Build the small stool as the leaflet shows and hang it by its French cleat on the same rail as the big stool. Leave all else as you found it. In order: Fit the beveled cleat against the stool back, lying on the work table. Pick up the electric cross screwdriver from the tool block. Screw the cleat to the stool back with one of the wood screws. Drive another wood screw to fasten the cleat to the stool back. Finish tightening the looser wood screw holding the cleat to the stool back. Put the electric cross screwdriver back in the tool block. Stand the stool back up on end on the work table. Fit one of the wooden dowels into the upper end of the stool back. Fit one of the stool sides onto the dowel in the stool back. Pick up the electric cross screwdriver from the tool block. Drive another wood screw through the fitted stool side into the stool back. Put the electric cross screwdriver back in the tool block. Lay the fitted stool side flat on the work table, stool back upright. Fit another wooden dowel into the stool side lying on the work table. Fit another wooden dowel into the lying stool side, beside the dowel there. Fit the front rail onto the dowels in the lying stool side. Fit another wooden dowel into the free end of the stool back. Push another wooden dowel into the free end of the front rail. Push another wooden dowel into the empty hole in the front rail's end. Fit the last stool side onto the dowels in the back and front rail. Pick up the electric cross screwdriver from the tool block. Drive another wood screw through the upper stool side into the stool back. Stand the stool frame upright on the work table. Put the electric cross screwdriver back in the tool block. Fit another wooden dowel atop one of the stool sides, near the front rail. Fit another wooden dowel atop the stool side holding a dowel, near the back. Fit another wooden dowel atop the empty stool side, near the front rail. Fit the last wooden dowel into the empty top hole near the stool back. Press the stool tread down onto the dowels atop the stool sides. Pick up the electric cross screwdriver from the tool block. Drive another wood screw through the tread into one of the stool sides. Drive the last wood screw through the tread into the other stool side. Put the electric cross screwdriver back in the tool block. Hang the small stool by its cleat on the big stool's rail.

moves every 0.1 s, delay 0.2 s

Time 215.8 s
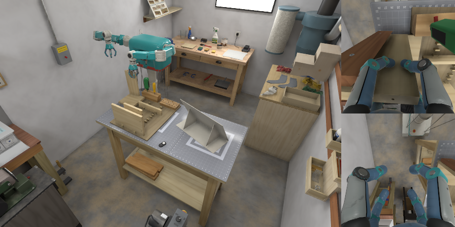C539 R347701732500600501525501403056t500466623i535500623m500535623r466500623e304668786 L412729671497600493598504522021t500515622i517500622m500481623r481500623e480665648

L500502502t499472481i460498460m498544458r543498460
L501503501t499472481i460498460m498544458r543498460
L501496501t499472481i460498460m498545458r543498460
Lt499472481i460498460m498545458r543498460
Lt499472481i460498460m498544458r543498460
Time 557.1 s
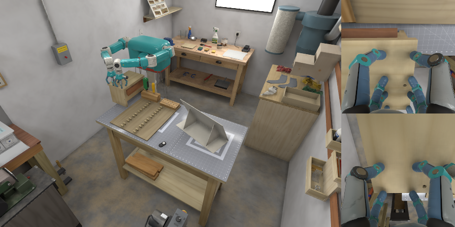C539 R365734651499600501524501403066t500461624i541500623m500540623r459500624e341687718 L388734638501600500523500403060t500536623i537500625m500463624r463500623e459678649

R501519500i498500501m500502501r504500500 L502517500
R501525500i498500501m500501501 L502522500i501500501
R501528500i497500501m500500501r506500500 L501525500t500501500r501500500
R501529499t500501500i496500501m500499501r507500500 L501526500
R501529499i495500502m500498501r508500500 L501526500
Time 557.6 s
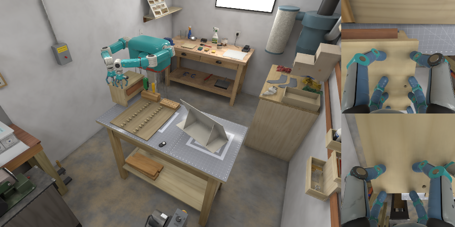C539 R365734651499600499524500403064t500463623i541500623m500541623r458500623e340687718 L388734638499600499523500403059t500536623i536500622m500464622r463500623e459679649

R498501496500500500500i494500502r509500500 L498501496
Ri493500502m500497501r510500500 Li502500503m500499502
Rm500497500r505500500
Ri498500500r499500500
Rm500498499r497500500 Li499500501
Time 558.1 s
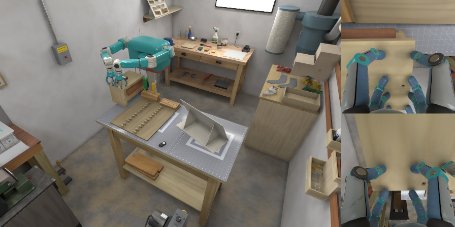C539 R365734650500600500524500403061t500464623i537500624m500539624r466500623e340687718 L387734636501600501523501403060t500537623i538500623m500463623r464500623e458679649

R499503500 L500503500
R499503500i501500500 L500504500m500501500
R499505500i501500500r498500500 L500505500
R499506500t500499500 L500507500i501500501
R499507500 L500508500
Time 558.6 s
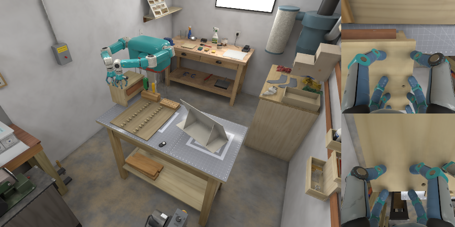C539 R365734650500600500524500403059t500464623i535500623m500536623r465500623e341688718 L388734637500600500523500403060t500537623i536500623m500463624r464500623e459679649

R499508500i502500500r498500500 L499509500i502500501m500501500
R499509500i502500501 L499510500
R499511500t500499501r497500501 L500512500i502500501m500501500
R499512500 L500513500
R499513500 L499514500m500501500
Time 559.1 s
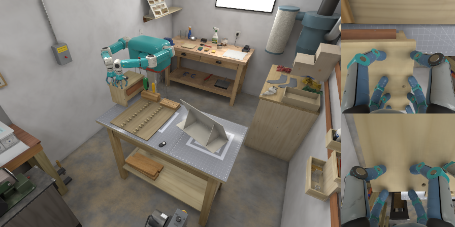C539 R365735650499600499524500403059t500464622i535500622m500536623r464500623e341688718 L388734637500600500523500403060t500537623i536500623m500463623r464500623e458679649

R499515500i503500502r497500501 L499515500
R499516500 L499516500t500499500i502500502
R499517500t500499502m500501500 L499518500
R499519500r496500501 L499519500m500501501
Ri504500502
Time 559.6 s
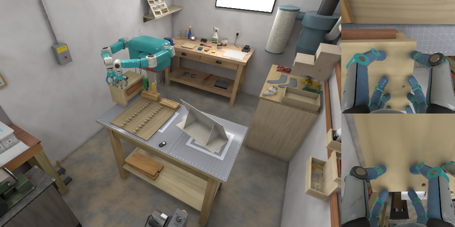C539 R365735650499600499524500403059t500464622i535500622m500536623r464500623e341688718 L388735637500600500523500403060t500537623i536500622m500463622r464500623e458679649

R499520500t500498502 L499520500r499500500
Li503500503
Rr496500501 Lm500501502
Ri505500503
R499518500t500495502i507500503m500502501r493500501 L500518500t500501499i505500503m500499502r497500500
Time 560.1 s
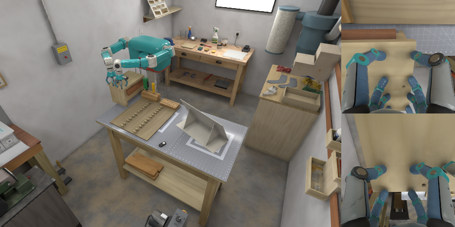C539 R365735650499600500524500403059t500464623i535500622m500537623r464500623e342688718 L388735637500600500523500403060t500537623i536500622m500463622r464500623e458680649

R499513501t500494502i508500503m500503501 L500513500i506500503
R500506502i509500502 L501506501t500502500i506500504r497500501
R501495503t500493501i510500502r494500501 L502495503i507500504m500498503r497500501
R504486509t500493501m500502500 L505487509i508500503r499500500
R513484522t500498499i505500500m500500499r501500499 L514485523m500499500r501500500e519488491
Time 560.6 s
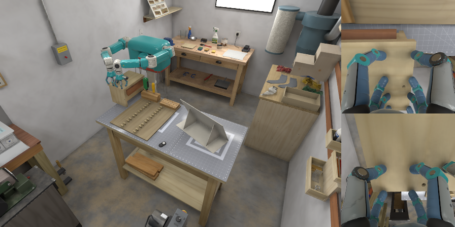C539 R365734650500600501524501403062t500463624i536500624m500539624r459500624e341688718 L388734637501600501523501403062t500538623i536500623m500463623r461500623e459679649

R522488537t500502499i497500499r504500499 L523489537i499500498m500500498e526489488
R527495546t500503499i495500498r504500499 L528495545i496500498e526492489
R528499548e481504514 L528499548i496500498
R528500549501500500500e484495512 L529501549
R528499550t500501500i499500500r501500500e488492510 L530499549
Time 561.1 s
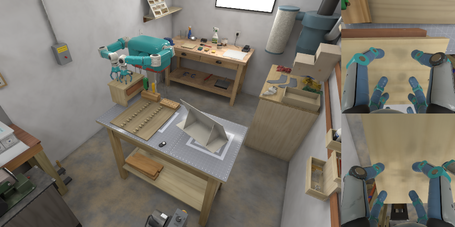C539 R375730667499600499524499403065t500460623i540500623m500539623r460500623e332688723 L398730653499600499523500403064t500539623i540500624m500462623r461500623e468675645

R530499551e492498507 L531499550
R530499551e497500503 L530500551
R529501550 L530502550
R525501545 L526501544
R518503531 L518503530
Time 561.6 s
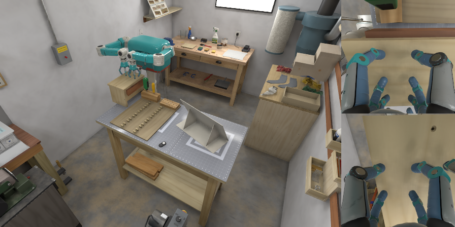C539 R390730693499600499524500403064t500461623i539500623m500539623r461500623e327686728 L413731680499600500523500403064t500539623i538500623m500461623r461500623e476672642

R510506517 L510506517
R504508507 L504508507
R501508501 L501509502
R501508500 L500510500
R500510500 L500513500
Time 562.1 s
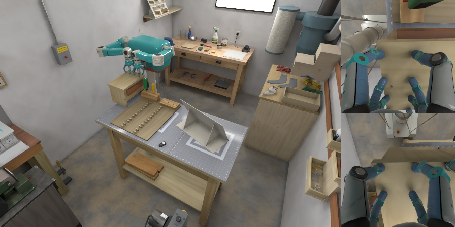C539 R396733705500600500524500403064t500461623i539500623m500539623r461500623e328688727 L420733691499600500523500403064t500539623i539500623m500461623r461500623e474673643

R500512500 L500516500
R500515500 L500518500
R500517500 L500521500t500499500
R500518499m500499501r501500501 L500522500t500498500i497500501m500503501r503500500
R500518499 Lt500493499i490500500m500510499r511500499
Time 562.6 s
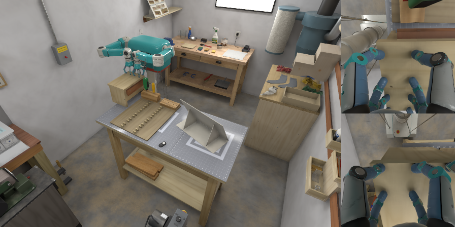C539 R396735705499600499524500403064t500461623i538500622m500539622r461500622e328690727 L420735691499600499523500403065t500539623i539500622m500461622r461500623e474674643

R499500498500500500500i501500502 L498500498500500500500t500487498i483500498m500518497r518500497
Rm500499502 Lt500485497i479500496m500521496r521500495
R499500498r501500501 L499500498t500489498i484500496m500515496r515500496
Ri499500500 Lt500496499i492500498m500507498r507500498
Li498500500m500502500r502500500
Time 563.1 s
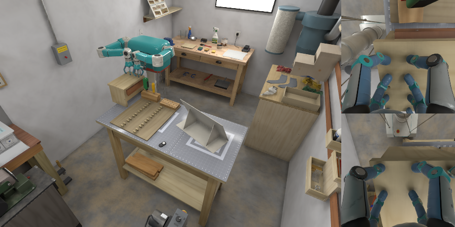C539 R396735704500600499524500403063t500461623i539500623m500538623r462500623e328690727 L420736690499600499523499403035t500526620i523500619m500478619r478500619e474674643

R500501501 Lt500512503i517500505m500483505r483500505
R500502501m500500499 Lt500515503i520500505m500480505r480500505
R500503501 L500501500
R500504501 L500503500t500507501i511500502m500490501
R500505501 L501504501i510500501m500492501
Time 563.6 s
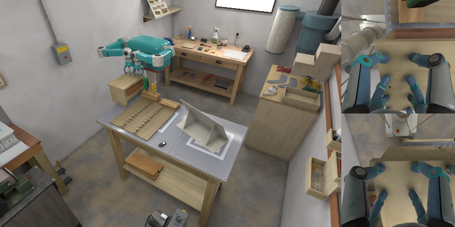C539 R396735705499600499524499403063t500461623i538500623m500538623r462500623e328690727 L420735690499600499523499403054t500535622i531500622m500468622r467500623e474674643

R500506501 L501506501t500502501i511500502m500492501
R500508501 L501507501i512500502r498500500
R500509500 L501508501i512500502m500492501
R499510500 L501510500t500502501i513500502m500492502r497500501
R499512500i500500501 L501511500i513500502
R499513500 L501512500i514500502m500491502r497500501
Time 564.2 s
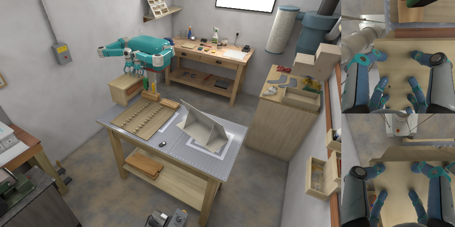C539 R396735705499600499524499403063t500461623i538500623m500538623r461500623e328690727 L420735690498600498523499403061t500538623i534500622m500464622r463500623e474674643

R499514500m500501501 L501514500i515500502
R499516500 L501515500i516500502m500490502r496500501
R499517500 L501517500i516500503
R499518500r500500501 L501518500t500502501i517500503m500489503
R499519500 L501519500i518500503r495500501
Ri501500502 L501520500m500488503
Rm500501502 L501521500t500503501i519500503m500487503
R499500498500500500500 L499500498500500500500i520500503
Li521500503m500486503r494500501
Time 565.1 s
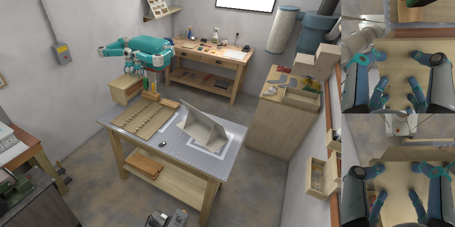C539 R396735705499600498524499403063t500461623i538500622m500538622r461500622e328690727 L420735690498600498523499403061t500538623i535500622m500464622r463500623e474674643

R499501498 Lt500499500m500492501r499500500
Ri499500500 Li499500500m500503499r502500499
Rm500501500 Li496500500m500505499
Li494500500m500506499r502500500
Rm500500499r501500500 Li493500500m500506499
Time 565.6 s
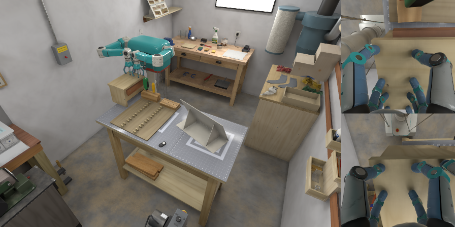C539 R396735704500600498524498403064t500461623i539500624m500539624r461500623e327690728 L419735690499600498523499403072t500540624i549500624m500454625r459500623e474674643

R500503500 L500504500i492500499r501500500
R500504500 L499505500i490500500
R499506500 L499506500i489500500
R499507500r502500500 L499507500i488500500
R499508500 L499508499i486500499
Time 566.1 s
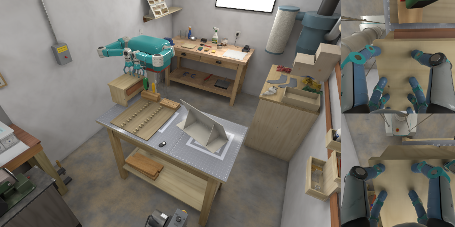C539 R396735704499600498524498403064t500461623i538500623m500538623r460500623e328690727 L419735690499600498523499403065t500539624i547500623m500461623r461500623e473674643

R499510500r503500500 L499510499i485500499
R499511500 L499511499i483500499
R499513500 L499512499i485500500m500501501
R499514500 L499513499t500498499
R499515500r504500500 L499515498r500500501
R499517500r504500501 L499516498t500498500m500501502
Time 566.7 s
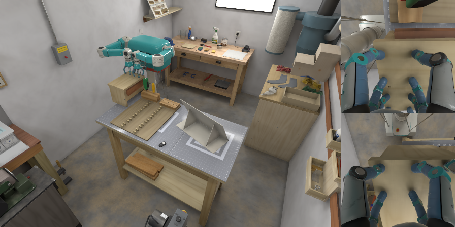C539 R396735704499600498524498403064t500461623i539500622m500539623r460500623e328690727 L419735690499600498523498403065t500540623i537500622m500461622r461500623e473674643

R499518500i500500502m500500501 L499517498i492500501
Rr505500501
Rt500502500i497500501m500497500r505500500 Lt500499500i493500502
Rt500507499i490500499m500490499r510500499 Lm500501502
Rt500511498i484500497m500484497r516500497
R499514500 L499514498t500502500i497500502m500497502r497500501
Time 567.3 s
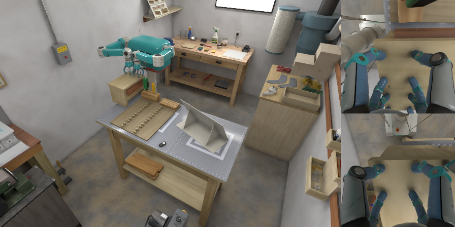C539 R396735704499600498524498403064t500461622i539500622m500538623r460500622e328690727 L419735690498600499523499403064t500539623i537500622m500462622r461500623e474675643

R498506499t500504500i494500500m500496500r507500500 L499507498t500503501i498500503
R498494496498499499500t500495502i511500503m500511503r490500503 L501496497499498500500t500505500i501500503m500494502r494500501
R494481493494496498500t500488502i520500503m500521503r481500503 L505482493499494501500i502500503m500493502r493500501
R490474491489491497500t500494502i512500502m500513502r489500502 L512473488499488502500t500504500i506500501m500494500r495500500
R484480488483484496500t500490500i513500500m500513500r487500500 L523475481500479501500t500502500i507500499m500498499r498500499
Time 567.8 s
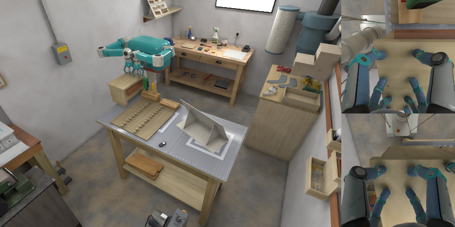C539 R395734703500600498526498403057t500462622i533500622m500533622r466500623e328690727 L420734689499600499525499403071t500542623i537500625m500458624r458500624e474674643

R478490484479480496500t500496500i506500500m500505500r495500500 L531482473500472500500t500503500i508500498m500498498r498500499
R474495480477478495500t500491500i510500500m500510500r490500500 L532487468500469500500
R474496480477477495500t500495500i506500500m500506500r495500500 L531489468500470501500
R476496483478477495500t500492500i508500500m500508500r492500500 L528489473501473501500m500499500
R479496488478478495500t500495500 L523491479501478500500
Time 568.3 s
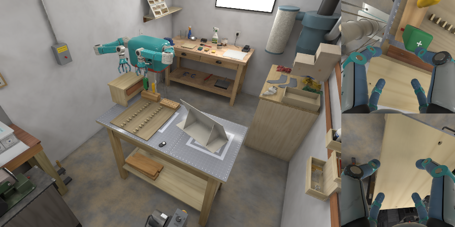C539 R385727694514593467554464423087t500450623i550500623m500550624r450500624e315689741 L433724675498600498565500424079t500546623i546500624m500454623r454500623e494667640

R481497493479479495500t500493500i507500500m500507500r492500500 L516494486500485500500
R482498497480480496500t500496500r495500500 L508496492500491500500
R485499501480480496500t500494500i507500500m500507500r493500500 L503498497
R488499506481481495500t500496500i504500500m500504500r496500500
R491498512482481495500t500494500i506500500m500507500r493500500
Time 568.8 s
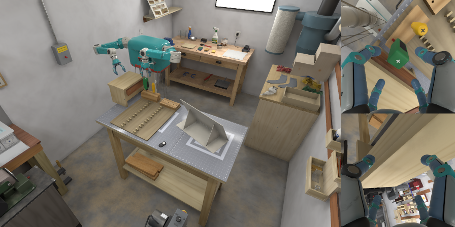C539 R375725688540573445571437469104t500441623i559500623m500559624r441500624e304697767 L442720667498600499585501448080t500547623i547500623m500453623r453500623e511665642

R493498517482482496500m500504500
R495499521482483496500t500494500i507500500m500506500r494500500
R496500523483483496500
R497500524484483497500t500494500i506500500m500506500r495500500
R497500523484484497500
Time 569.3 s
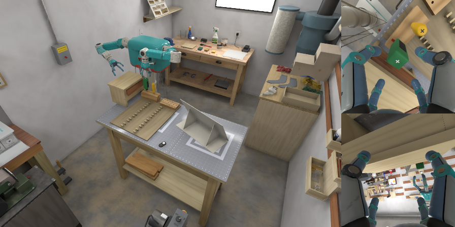C539 R371724696565549442567428515122t500432623i568500623m500568624r432500624e302703789 L442720667498600499585501448080t500547623i547500623m500453623r453500623e511665642

R498499521485485497500
R499499517488488497500r499500500
R499499512492492498500
R500499507495495499500
Re501502501
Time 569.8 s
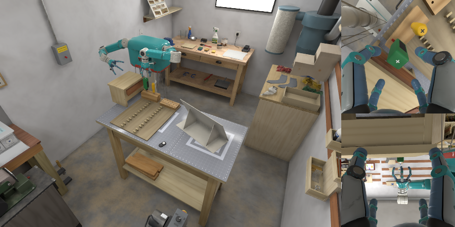C539 R369724707581531451555432549126t500427623i573500623m500573623r427500623e306715802 L442720667498600499585501448080t500547623i547500623m500453623r453500623e511665642

hold
hold
L498507500500497499500t500498500i497500500m500503500r503500500
L496516500500495498500t500490499i486500498m500514498r514500498
L495524499501495499500t500495500i495500500m500505500r505500500
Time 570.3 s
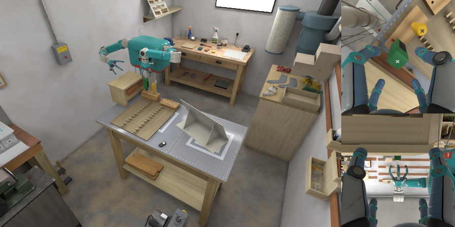C539 R369724708583529452553433552126t500427623i573500623m500573624r427500623e307717803 L442721667498600499585501448080t500547623i547500623m500453623r453500623e511665642

L496529499501496499500t500491499i488500498m500512499r512500499
L499532500t500480496i474500493m500526493r526500493e493515496
L500533501t500496500i494500500m500505500r505500500
L501533501t500504501i507500502m500493502r493500502
R500500501 L502534501t500510502i513500503m500486503r487500503
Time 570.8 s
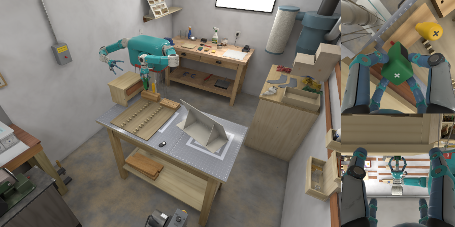C539 R369724708583529452553433552126t500427623i573500623m500573624r427500623e307716803 L440735666501600500589499454040t500528621i526500620m500474620r474500620e507672639

L501524500t500504501i508500501m500492501r492500501
L500515500i503500500m500498500r497500500
L500507501
Li499500500r501500500
hold
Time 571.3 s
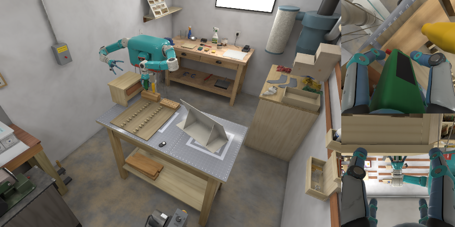C539 R369724708583529452553433552126t500427623i573500623m500573624r427500623e308716803 L440749666501600500589499454060t500537623i537500623m500463623r463500623e506681639

Lt500496500i496500500m500504500r504500500
Lt500488500i488500500m500512500r512500500
Lt500488500
Lt500490500i489500500m500511500r511500500
Lt500491496i487500495m500512495r512500495
Lt500479489i471500484m500528484r527500485
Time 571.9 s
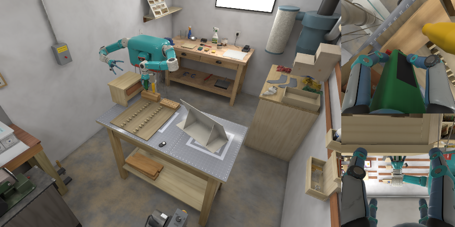C539 R369724708583529452553433552126t500427623i573500623m500573624r427500623e307716803 L440749666501600500589499454043t500527623i529500623m500472623r471500623e506681639

Lt500476486i466500479m500533479r532500480
Li468500480m500531481r530500482
Lt500475485i464500477m500535478r533500479
Lt500472482i461500472m500538473r537500474
Lt500469480i459500468m500541469r540500470
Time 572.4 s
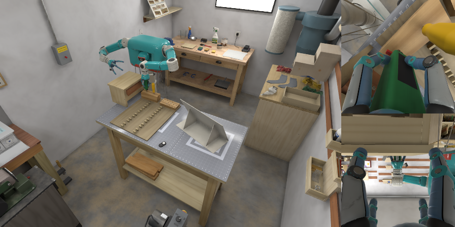C539 R369724708583529452553433552126t500427623i573500623m500573624r427500623e308716803 L441750666501600500589499454036t500525622i526500622m500475622r476500622e506682639

hold
Lt500470480
L500497501r539500470
L499496501
hold
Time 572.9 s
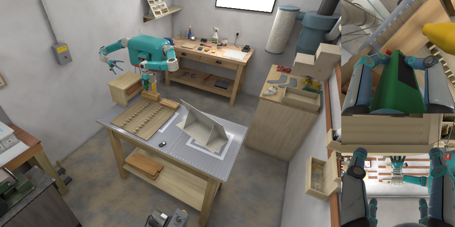C539 R369724708583529452553433552126t500427623i573500623m500573624r427500623e308716803 L441750666501600500589499454036t500524622i525500622m500475622r476500621e506682639

hold
L500497501
hold
L500494501
L500490501
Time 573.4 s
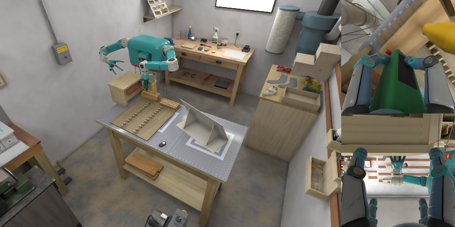C539 R369724708583529452553433552126t500427623i573500623m500573624r427500623e308716803 L440749666501600500589499454036t500524622i525500622m500475622r476500621e505681638

L500481501
L500471501
L500461501
L501457501
L503458496500499500500
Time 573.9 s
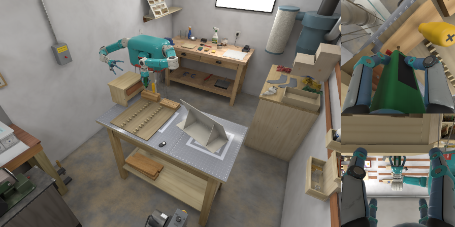C539 R369724708583529452553433552126t500427623i573500623m500573624r427500623e308716803 L440740666501600500589499454036t500524622i525500622m500475622r476500621e506677639

L507462487500497500500
L513467475500495501500
L520473464500493501500e531485510
L527482461500491500500
L534490464500491500500
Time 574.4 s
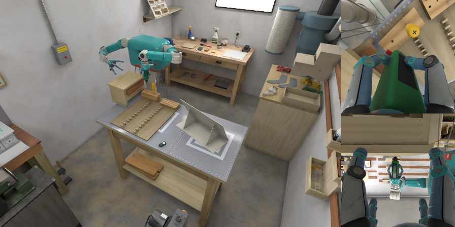C539 R369724708583529452553433552126t500427623i573500623m500573624r427500623e308716803 L444721658500600500591500459036t500524622i525500622m500475622r476500621e513667641

L542499472500491500500
L549506478499490500500
L552511483499490500500
L553512485500491500500
L553512485500491500500
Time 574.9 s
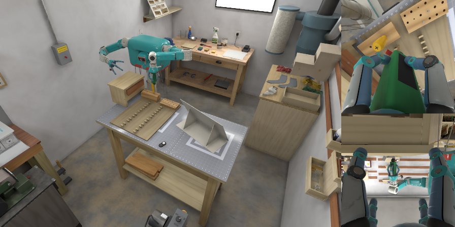C539 R369724708583529452553433552126t500427623i573500623m500573624r427500623e308716803 L466720641500600500597500476036t500524622i525500622m500475622r476500621e535664650

L554513484500491499500
L550512485500491499500
L543509488499492500500
L533506491499494500500
L522504494
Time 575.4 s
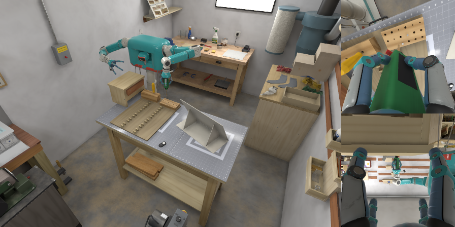C539 R369724708583529452553433552126t500427623i573500623m500573624r427500623e308716803 L494728633500600500600500492036t500524622i525500622m500475622r476500621e555663667

L512501497500498500500
hold
hold
L500498501
hold
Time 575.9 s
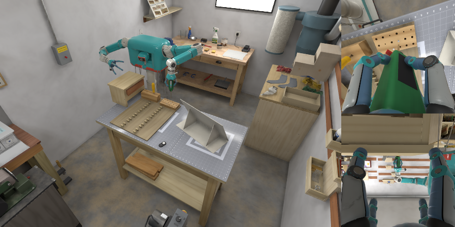C539 R369724708583529452553433552126t500427623i573500623m500573624r427500623e308716803 L502730631500600499600500498036t500524622i525500622m500475622r476500621e560661673

hold
hold
L500499501
hold
hold
Li459500468m501541468r539500471
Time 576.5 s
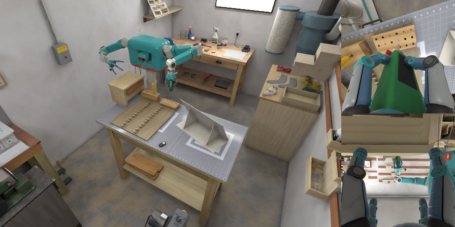C539 R369724708583529452553433552126t500427623i573500623m500573624r427500623e308716803 L502730631500600499600500497036t500524622i525500622m500475622r476500621e560661673

hold
L500499501
L501504501
L502510501
L502517501
L502520501
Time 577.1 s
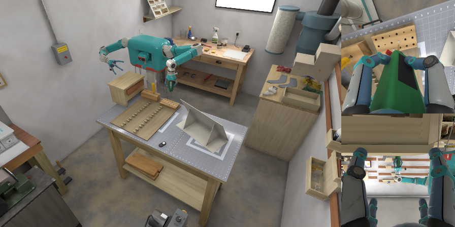C539 R369724708583529452553433552126t500427623i573500623m500573624r427500623e308716803 L502732631500600500600500497036t500524622i525500622m500475622r476500621e559662673

L502516501
L501509501
L500503501
hold
hold
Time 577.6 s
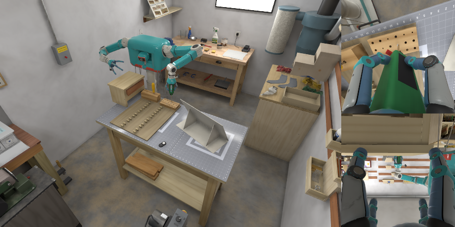C539 R369724708583529452553433552126t500427623i573500623m500573624r427500623e308716803 L503741631500600500600500497036t500524622i525500622m500475622r476500621e559664671

hold
L500498501
L500499501
L500501501
L500501501
L501502500
L501502500
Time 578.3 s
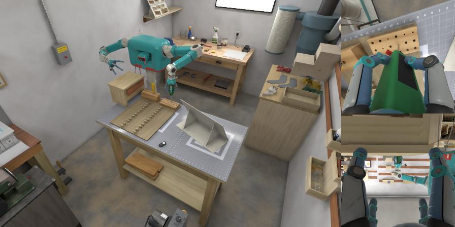C539 R369724708583529452553433552126t500427623i573500623m500573624r427500623e308716803 L503742631500600499600500497036t500524622i525500622m500475622r476500621e559664671

Lm501541468
L501501500m501541468
Lm501541468
Lm501541468
Lm501541468
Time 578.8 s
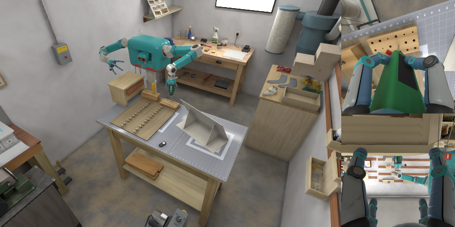C539 R369724708583529452553433552126t500427623i573500623m500573624r427500623e308716803 L503742631500600499600500497036t500524622i525500622m500475622r476500621e559664671

Lm501541468
Lm501541468
L501501502501500499500m501541468
L501501502m501541468
Lm501541468
